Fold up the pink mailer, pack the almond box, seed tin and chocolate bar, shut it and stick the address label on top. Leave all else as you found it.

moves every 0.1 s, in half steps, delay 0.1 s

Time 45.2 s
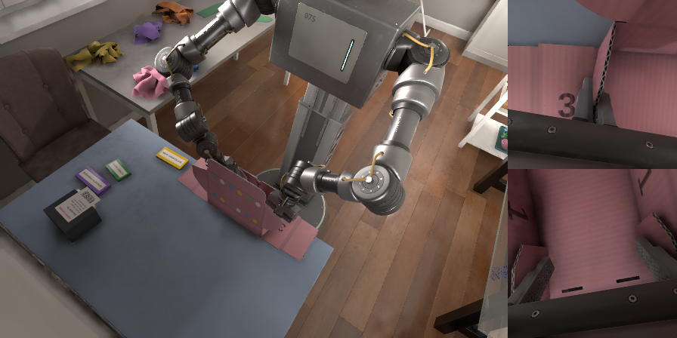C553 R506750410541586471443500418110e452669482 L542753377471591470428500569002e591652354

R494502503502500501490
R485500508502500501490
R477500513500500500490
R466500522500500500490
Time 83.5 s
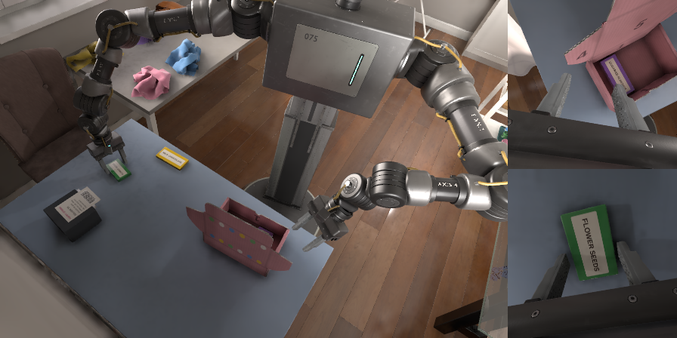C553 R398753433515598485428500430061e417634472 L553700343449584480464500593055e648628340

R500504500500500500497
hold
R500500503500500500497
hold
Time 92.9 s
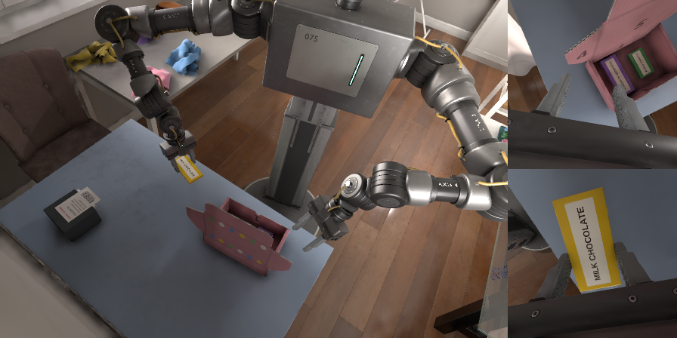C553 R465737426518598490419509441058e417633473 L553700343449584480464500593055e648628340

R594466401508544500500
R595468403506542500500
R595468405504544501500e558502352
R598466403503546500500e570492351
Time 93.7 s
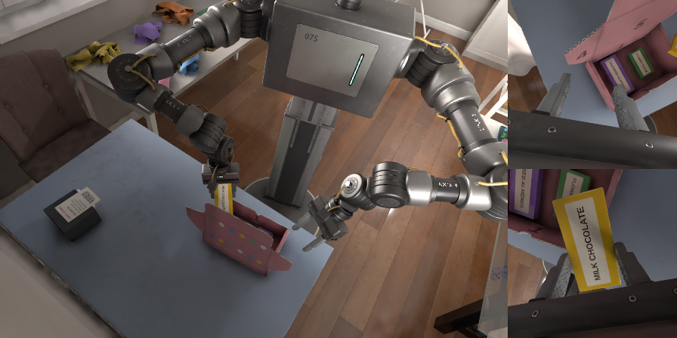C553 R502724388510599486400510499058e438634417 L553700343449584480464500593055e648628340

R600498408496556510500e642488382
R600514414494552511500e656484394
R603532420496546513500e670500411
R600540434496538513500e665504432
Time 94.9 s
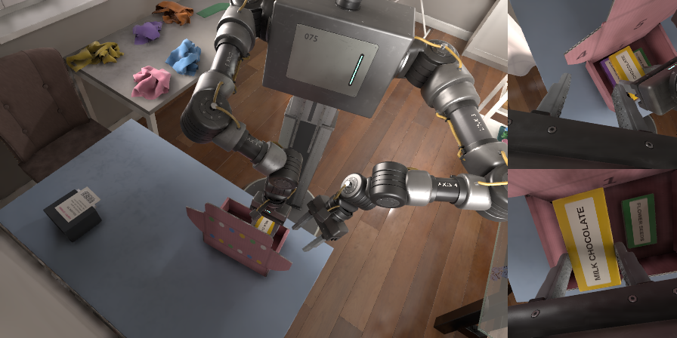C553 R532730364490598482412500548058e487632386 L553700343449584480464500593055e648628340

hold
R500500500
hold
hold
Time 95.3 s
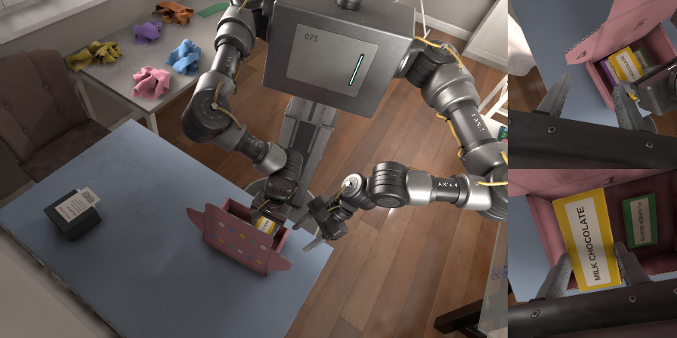C553 R532730363490598482412500548058e487632385 L553700343449584480464500593055e648628340

hold
R499534496
R494568491
R493580493
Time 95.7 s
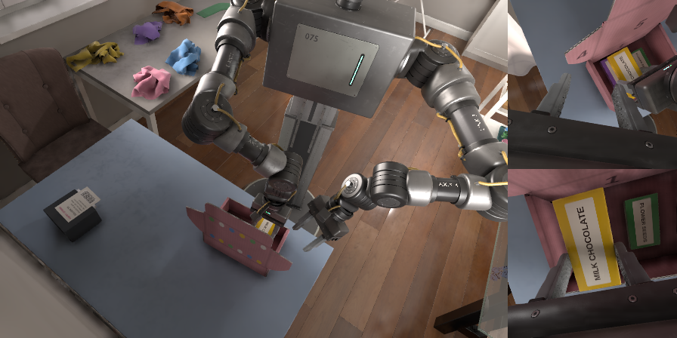C553 R532734363490598482412500548058e487634386 L554700343449584480464500593055e648628340

R497566494
R500550500
R501538501500500500512
R501522501
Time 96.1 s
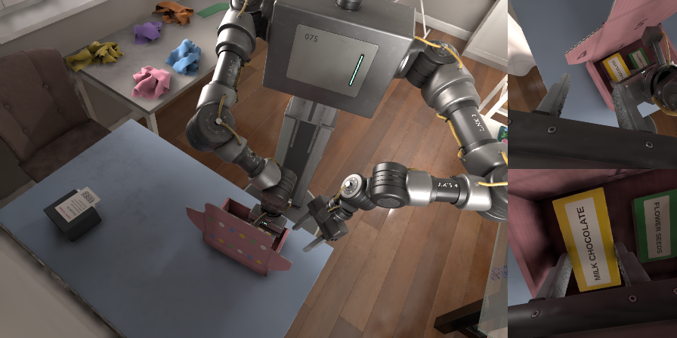C553 R532747362490598482412500548058e489643388 L553700342449584480464500593055e648628340

hold
hold
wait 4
R499500501
hold
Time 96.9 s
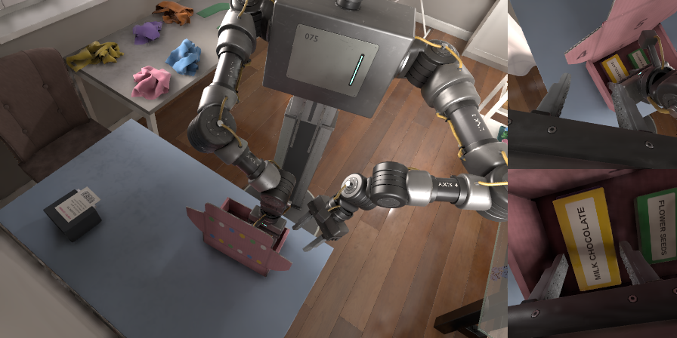C553 R532748362490598482412500548070e490645388 L554700343449584480464500593055e648628340

hold
hold
R500450503 L500500497
R500402506 L499500493
R497372508499496499500e473408484 L499500490
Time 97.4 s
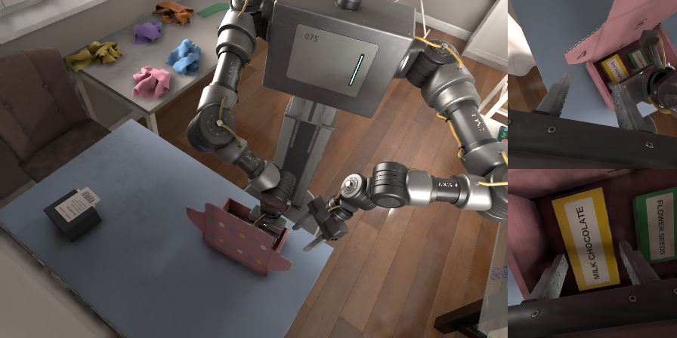C553 R532746363490598482412500548070e489644388 L553700342449584480464500593055e648629340

R488378517497490497500 L499500490
R460396525492474491500 L499498490
R429416533485458487493 L499498490
R400434535479454490500 L496500490
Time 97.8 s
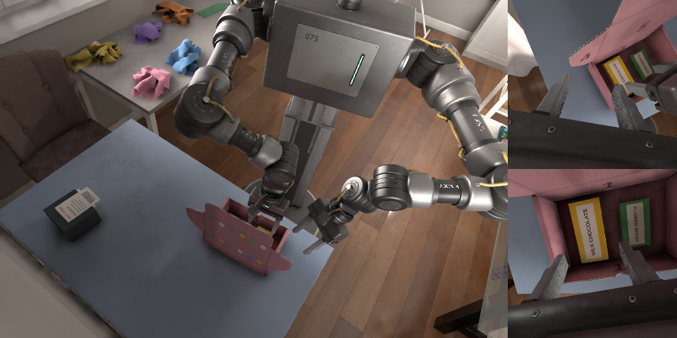C553 R530723365494598479409504541070e480628387 L554700340449584480464500593055e648628340

R389446532476460493492 L494500491
R384458524479462495500 L497500491500498500500
R382464514482462501500 L500500489
R382462514479464507500e373488639 L500500489
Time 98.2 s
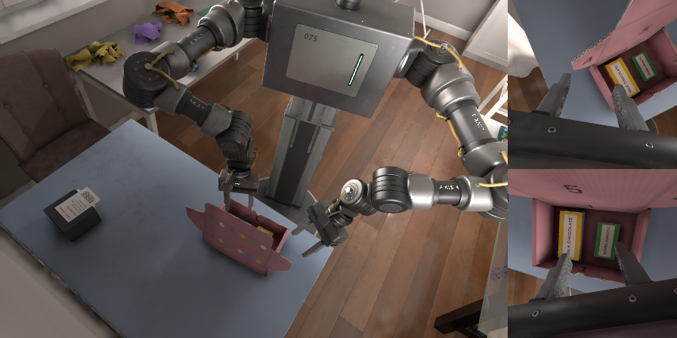C553 R509712371508593465402513513058e449621404 L553700339449584480464500593055e648628340

R384458518476468510500e392488647 L499500490
R384452524471470514500e404486657 L499498490
R394450525471472517500 L499498493
R429464519480482514500 L500498494
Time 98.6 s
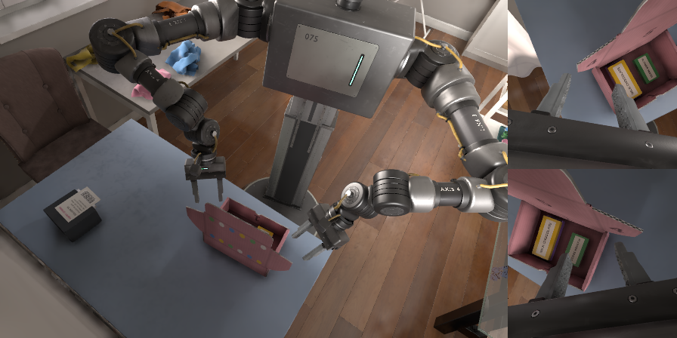C553 R487704374512588453401507489058e426619432 L553700336449584480463500593055e648629340

R470486509
R497498497499498501500
hold
hold
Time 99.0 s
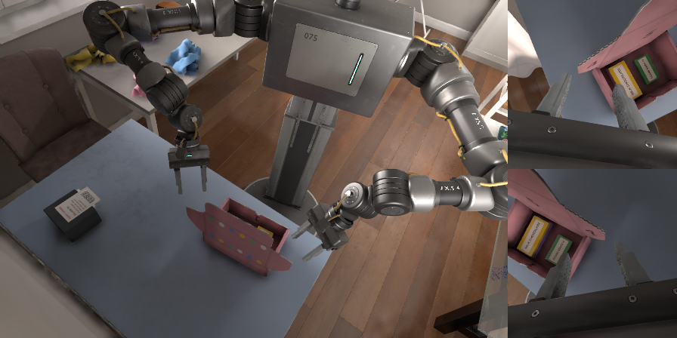C553 R477700377511584446402500480058e420618446 L552700336449584480463500593055e648628340

hold
R499500504
hold
R500502503 L500498500
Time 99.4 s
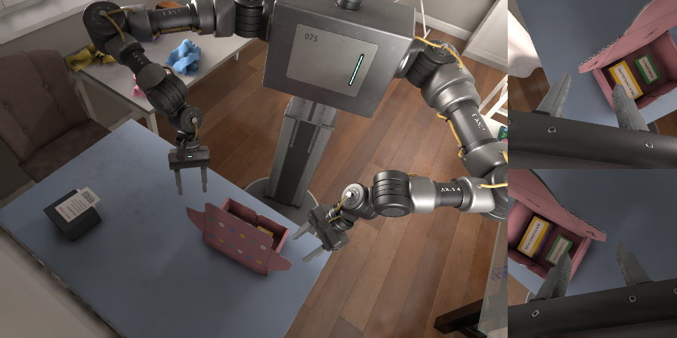C553 R477700376511584446402500480058e420618446 L553700336449584480463500593055e648628340

hold
hold
hold
R505530482 L480532494
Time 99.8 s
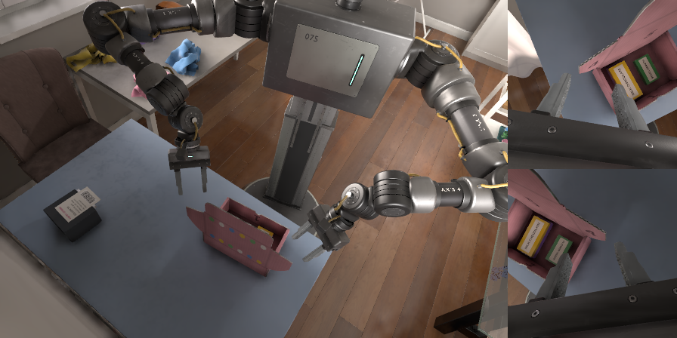C553 R477700377511584446402500480058e420619446 L553700336449584480463500593055e648628340

R509562461 L462564487501500499500
R511586445 L451588481
R508582445500500500472 L451582478500500500474
R509552466 L468554490
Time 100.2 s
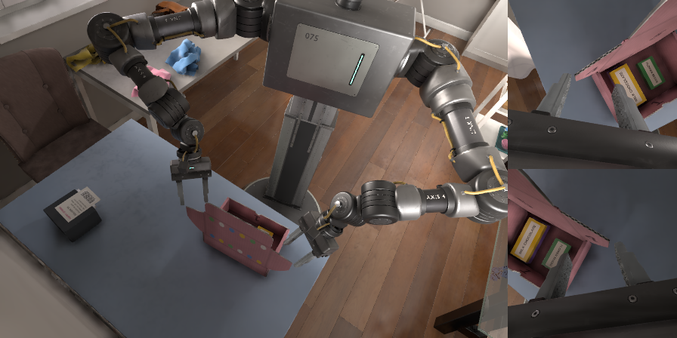C553 R479709371511584447402500480058e423625441 L547709334450584481464500593055e642635340

R511520489500500500464 L484520504499500501466
R513498504 L497498511
R515496507499500499480 L498498516500500500481
R514498506 L498498516
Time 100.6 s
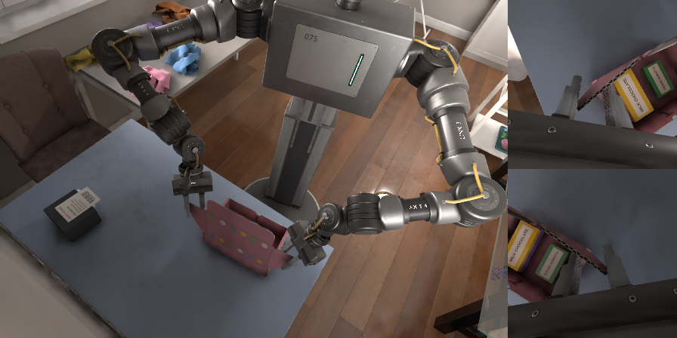C553 R480717367511584447402500480024e425630437 L542716333449584480464500593023e638640341

R515500507500500500491 L500500517500500500491
R518498513e503498492 L502498523
R515498519499502501492e503496494 L510500521500496500500
R517498517500506500500e504498490 L507498524500492500495
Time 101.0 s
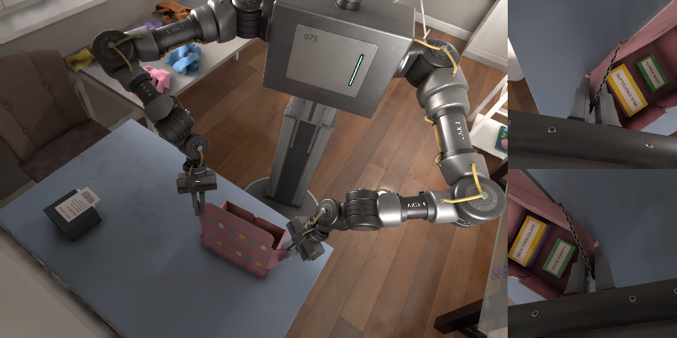C553 R483717368511584447402500480008e426631436 L542716336449584481464500593008e638641341

R515498513500516500500 L507500518499484499500
R513498507499532499500 L501500516499468499500e470498498
R515500504499548499500 L496500513501454499500e452502499
R517500500499556499500 L491500514503444500500e431506503
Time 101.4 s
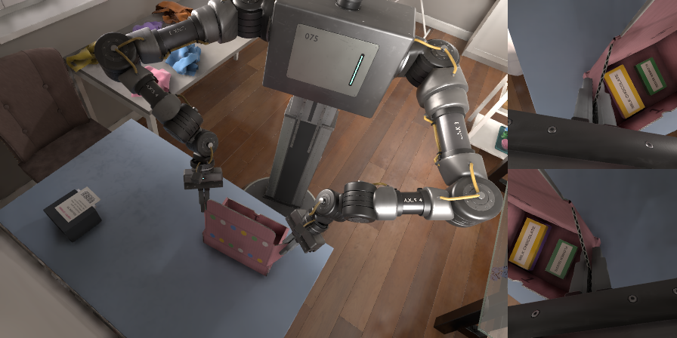C553 R486716371505584447401499489002e428630431 L543716340452584475455501589002e635641341

R518500499499556499500e581498391 L491502514503444500500e418508507
R518500496497554500500e601490383 L490500513501444501500
R518500493499554501500e624474378 L489500511501444501500e394494517
R517498492499552501500e629460389 L486500511501448499500e387478518
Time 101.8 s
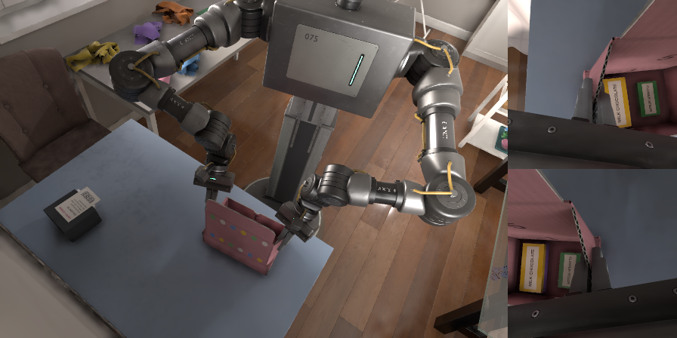C553 R490716371486584448403500526002e443629411 L541716343463584460426500567002e620642343

R511498492499546501500e616460413 L486498508501454499500e395466521
R509498494499532501500e580470448 L490498507500468500500e428472514
R503498497499514501520e539486477 L494498506500486500520e467484507
R497500503500488500500e489488505 L503500500501514499500e520484489
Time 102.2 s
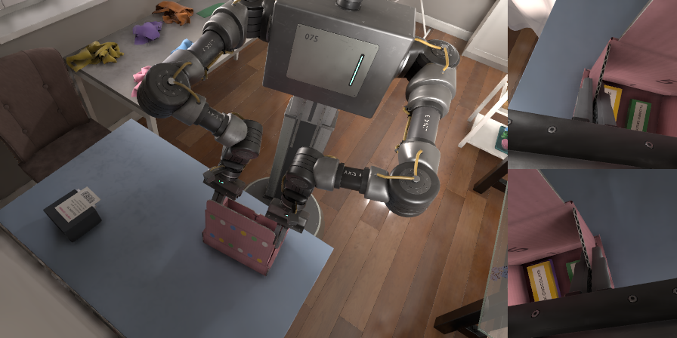C553 R492716369471584454416500554002e464622394 L538716344478584450409500541002e601638346

R489500505500462500500 L510500496503540500500
R483500508500446500537 L516500490501554499527e602484465
R482500507500442500500 L516500488500558500500e607478469
R482500504500442500500 L512498486501556501500
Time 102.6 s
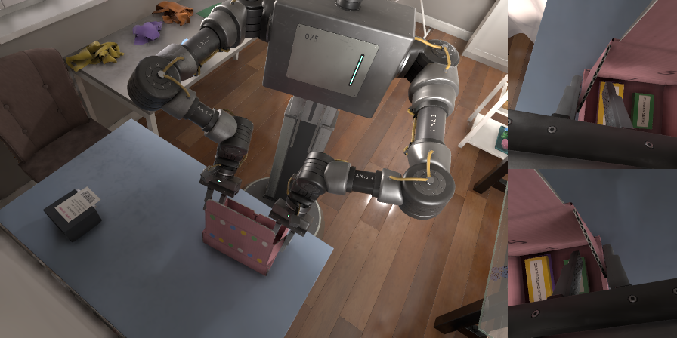C553 R491716370480584450407500537037e454621400 L540716343469584456418501558036e610635343

R479494504499446499503e391510623 L512492486501552501503
R486456520499464499500 L523456500500536503500
R495414535499486496500 L535418516504516504500
R501414535505514476500 L534418523524490510500
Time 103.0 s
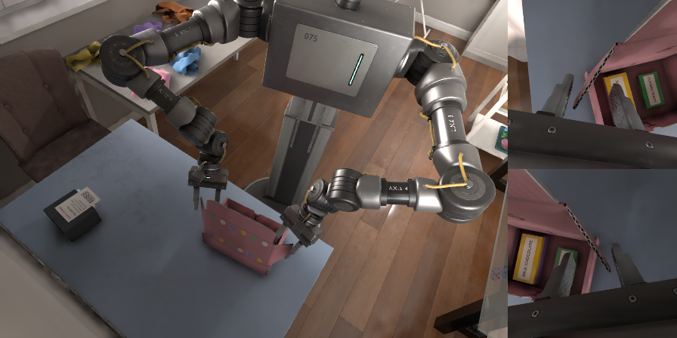C553 R486714372497584446400500505049e434622420 L543714341457584468441500581049e627631339

R495444524513536454500 L525446517548470515500
R487476507519548437500 L511480506565458518500
R480490494521552432503 L500494492570456518500e555514505
R479500490522550431500e463510577 L499504482570456515500
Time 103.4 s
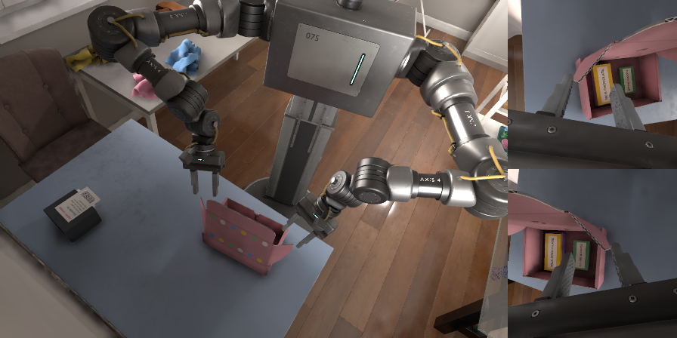C553 R486702377509587451406523524049e426613432 L548702345452586483431475568049e638625339

R480504488524548432500 L502506476571458512503
R480506488525546434500 L505510473571458512500
R479510490528546434500 L506512472572458511500
R476514490528544434500 L503514469571458510500
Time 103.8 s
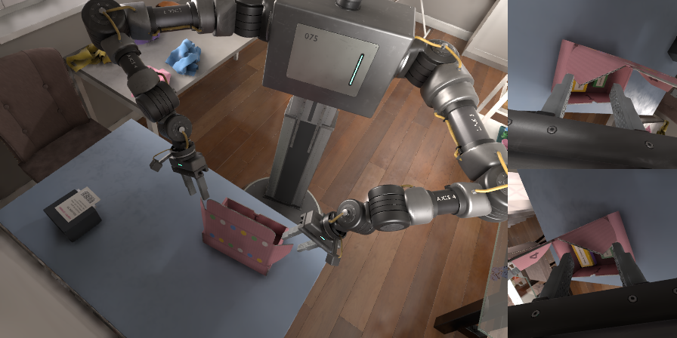C553 R482702375534584458438553557052e420616445 L548703341445583509421445526052e646630340

R473516490531542434500 L502514470571460507500
R476516490532540435500 L502514470572462505500
R478514491534536434500 L503512472573462504500
R480514491534534434500 L506512472575462503500
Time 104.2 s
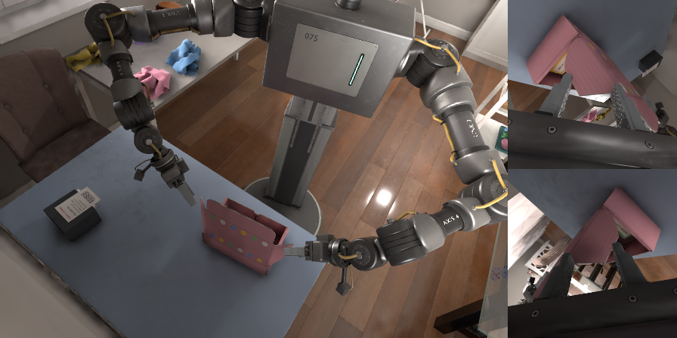C553 R477705373557572461484557581052e419623452 L549706335436570530424440475052e647639342

R478514491534532434500 L506512472575464503500
R478514491534532434500 L505512473575466503500
R478514491534530434500 L505512473575468503500
R478512491535528433500 L505510473578468503500
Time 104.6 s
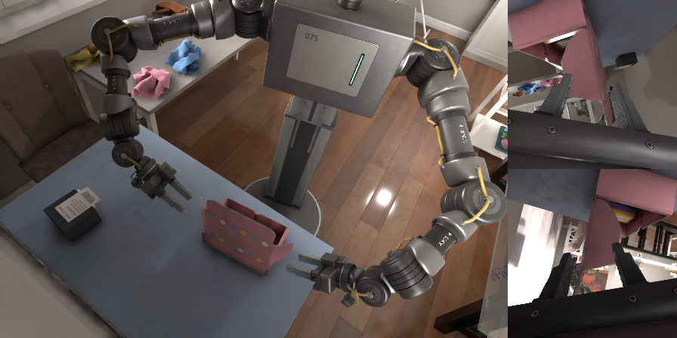C553 R473708371576551460524534591052e420634454 L550708329425550544436463432052e642647344

R478510491532526435500 L508508473572470503500
R482508495522518454500 L507506482551480501500
hold
L500498500504498501500
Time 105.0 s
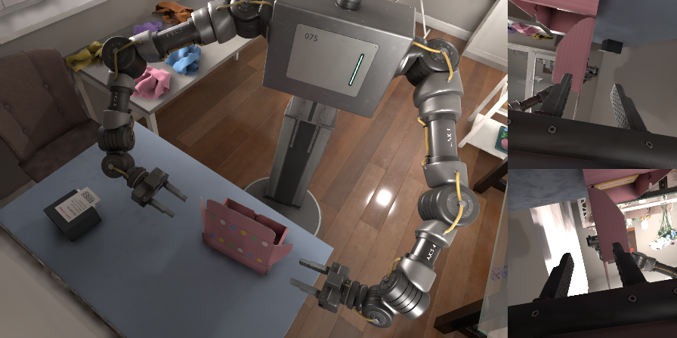C553 R468710369585527455547500588052e423647455 L551710324416527547452500413052e633654346

hold
R503498500
hold
hold
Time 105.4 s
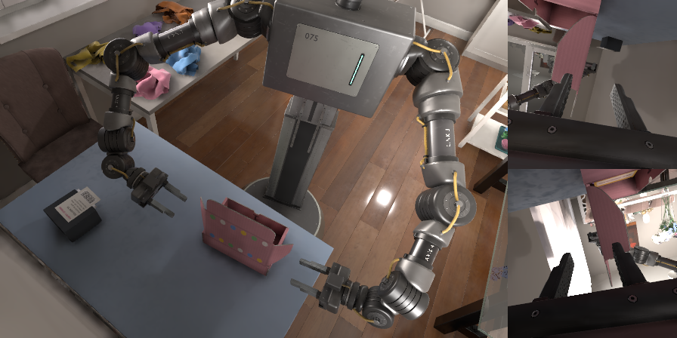C553 R468710369585525454547499588052e424648455 L551710324415526546452501412052e632655346

hold
R500498497 L500500497
hold
hold
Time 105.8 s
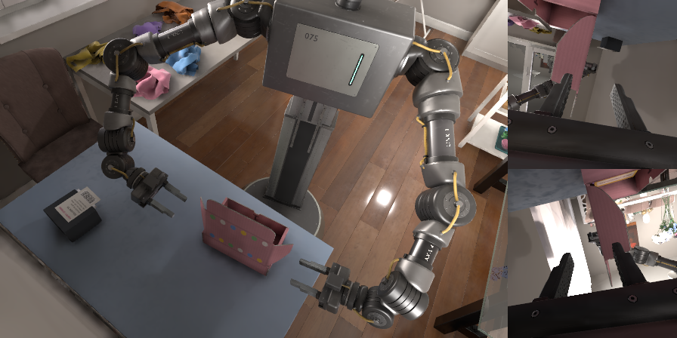C553 R468710369585526454548499588052e423648455 L551710324415526546452501412052e632655346

hold
hold
R521500490496498504504 L484500521496498501497
R544500479491496506500 L467500538490496504500
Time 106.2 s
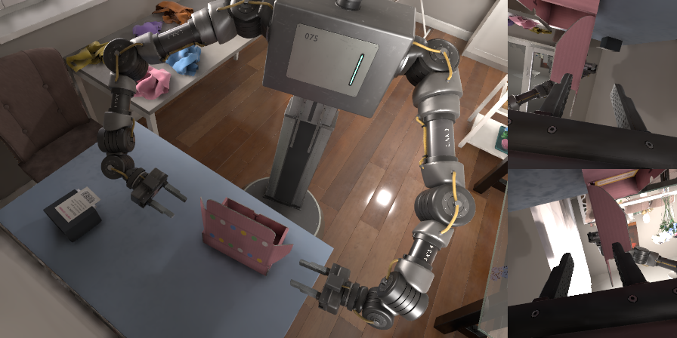C553 R468710369585526454548499588052e424648455 L551710324415526546452501412052e632654346

R563498473 L451498544
R566498473e509506475 L446498536497496503497
R567500471 L437498533
R563502473500500500500 L440500527
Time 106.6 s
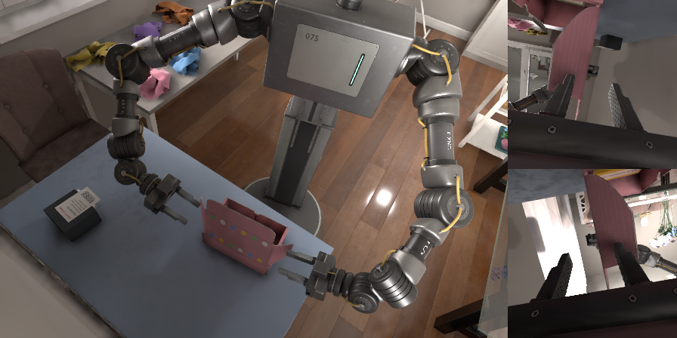C553 R480710363585526455546504589056e425649451 L541710332414526543454496411046e636661350

R560500473500500500497 L454500519
R553500477500500500472 L471500514
R538500485
R523500495500500500460 L496500504500500500494
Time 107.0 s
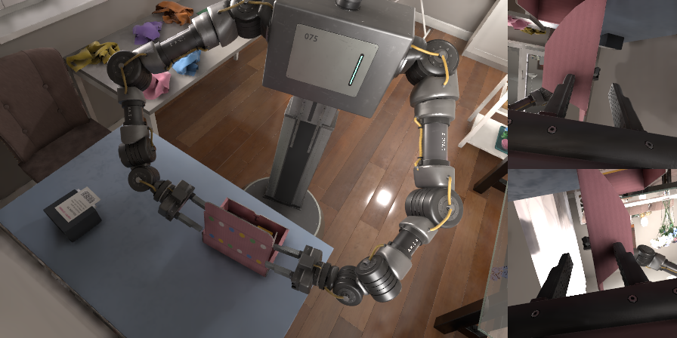C553 R490710359586526455545504589048e427651446 L534710335414526543454496411046e632664351

R508500503500500500460 L500500506
R503500506 L501500510500500500486
R503502506 L503500509
R503502503499502501500 L504500510
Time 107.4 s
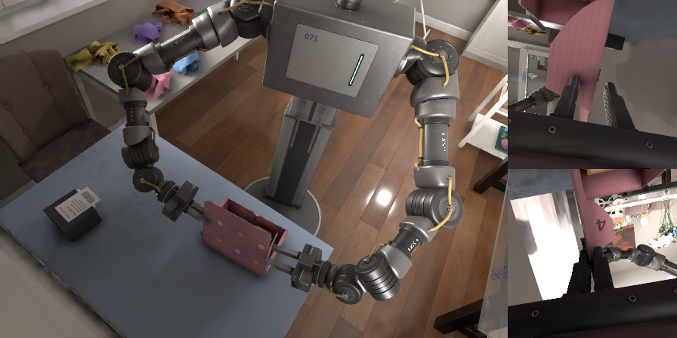C553 R492710359586526455545503589006e428652445 L534710336414526543454496411032e633664351

R504502504494500503500 L500500514496500501500
R506502509489500505500 L495500518489500505500
R511504520477500511500 L495502530479500512500
R516508531466502516500 L501504541466500519500e555530525
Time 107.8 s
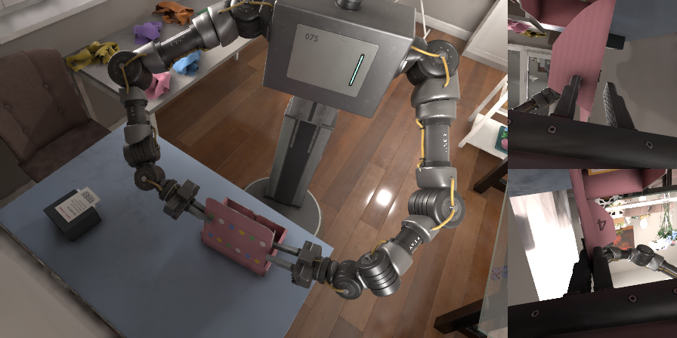C553 R493710360585526454545509589006e427652447 L534710338413526542455491411032e636666353

R521512541454502522500 L511510548456500523500
R523518544449500527500 L519514551447500526500
R523526544444500529500 L522522548444500529500
R522530543444500529500e504524527 L520524544444500529500
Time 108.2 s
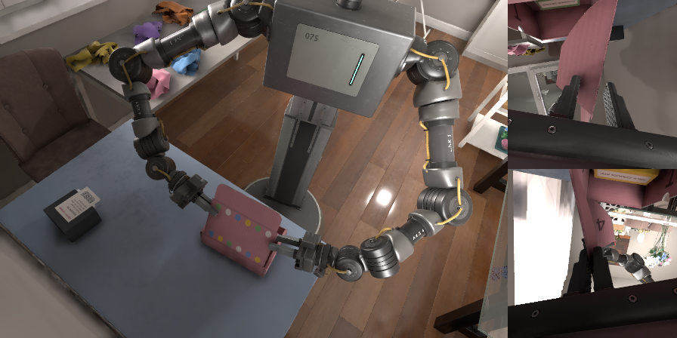C553 R497712368581524446542541581006e426653454 L536712347409524534458459419032e647672358

R519532540447500526500 L518528541450500526500
R516532531456498523500 L515526533459500523500
R514526523467498518500 L511522523467500518500
R508518514479500512500 L507516516479500512493
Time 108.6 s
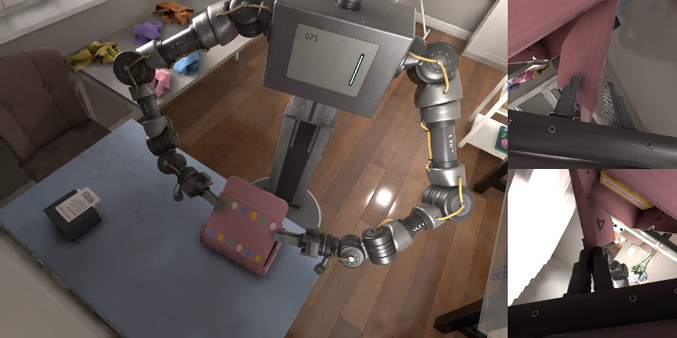C553 R500718375577518439532571562006e427657459 L540717354406519528467429437032e656678365

R504510507 L504512513490500507500
R501506504 L505514511497500503500
R501504501499500501500 L513512504
L521506496501500499495
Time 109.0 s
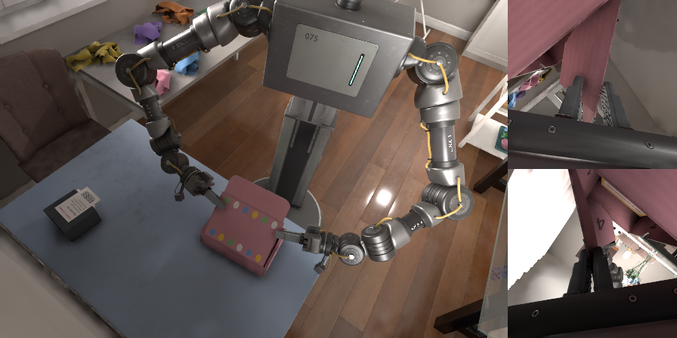C553 R501719376577517438529576558006e428659460 L541720357405517526471423443025e658680368

L534486481503498492500
L543466470507494482496
L517436483512490472500
R499500501499500499500 L481420512512486463493
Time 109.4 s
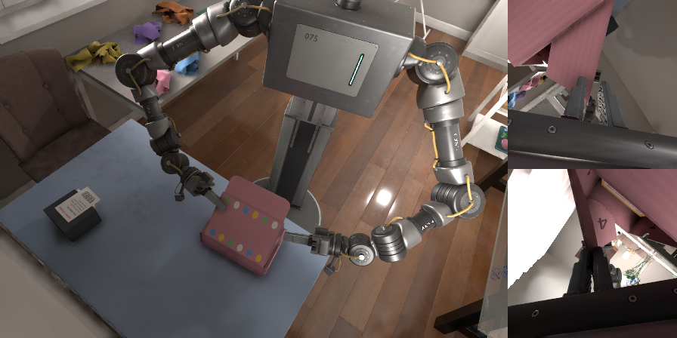C553 R501719376577517438529576558006e428660459 L547716353406523525467427440017e663677367

L450422546506486463500
L438434568502488468496
L434450581496492476500
L431460584489492483495e427502476
